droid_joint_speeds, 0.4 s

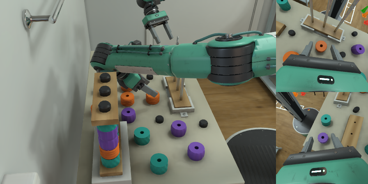R joints 79 51 -89 80 -51 89 -102, 576 -271 68, -43 57 -70, 80 60 -1, 64. L joints 88 15 -107 48 137 -102 53, 643 106 63, -65 -27 -71, -38 93 0, 64. Torso joints 527. Base. Camera 645 881 616, 4 -80 -59, -100 -4 -2

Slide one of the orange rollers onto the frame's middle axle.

[0.00, 0.00, 0.00, 0.00, 0.00, 0.00, 0.00, 0.42, -0.12, -0.01, 0.01, 0.03, -0.08, 0.09, -0.03, 0.42, 0.000, 0.000, 0.000, 0.000]
